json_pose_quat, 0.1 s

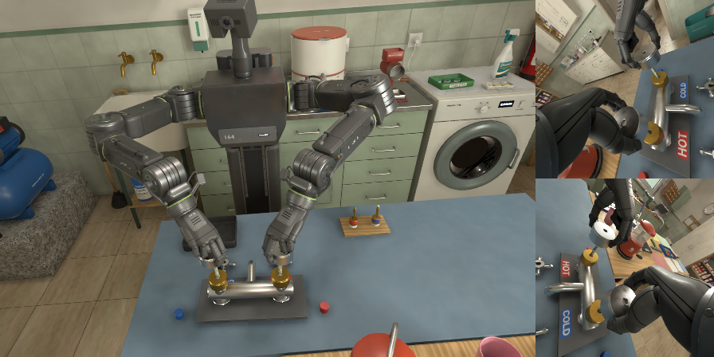R 617 -78 177, 0 0 -100, 72 69 0, 49, tips 13 7 104, 20 69 105, 5 68 105, -8 33 50, -18 34 45. L 619 81 177, 0 0 -100, -70 72 0, 49, tips 12 -9 105, 20 -70 106, 5 -70 105, -8 -34 49, -18 -34 44. Base. Camera 1136 67 735, -82 -1 -57, 3 100 -6
{"right": {"position": [0.617, -0.078, 0.177], "rotation": [0.002, 0.391, 0.920, 0.000], "gripper": 0.049, "thumb": [0.013, 0.007, 0.104], "index": [0.020, 0.069, 0.105], "middle": [0.005, 0.068, 0.105], "ring": [-0.008, 0.033, 0.050], "little": [-0.018, 0.034, 0.045]}, "left": {"position": [0.619, 0.081, 0.177], "rotation": [0.001, -0.377, 0.926, -0.002], "gripper": 0.049, "thumb": [0.012, -0.009, 0.105], "index": [0.020, -0.070, 0.106], "middle": [0.005, -0.070, 0.105], "ring": [-0.008, -0.034, 0.049], "little": [-0.018, -0.034, 0.044]}, "base": [0.000, 0.000, 0.000]}

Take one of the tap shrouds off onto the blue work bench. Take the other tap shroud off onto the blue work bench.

{"right": {"position": [0.610, -0.114, 0.155], "rotation": [0.001, 0.391, 0.920, 0.000], "gripper": 0.034, "thumb": [0.014, 0.024, 0.102], "index": [0.019, 0.061, 0.104], "middle": [0.005, 0.060, 0.103], "ring": [-0.008, 0.033, 0.049], "little": [-0.018, 0.034, 0.044]}, "left": {"position": [0.614, 0.117, 0.156], "rotation": [0.000, -0.377, 0.926, -0.001], "gripper": 0.034, "thumb": [0.013, -0.024, 0.103], "index": [0.019, -0.062, 0.105], "middle": [0.005, -0.062, 0.103], "ring": [-0.008, -0.034, 0.048], "little": [-0.018, -0.034, 0.043]}}
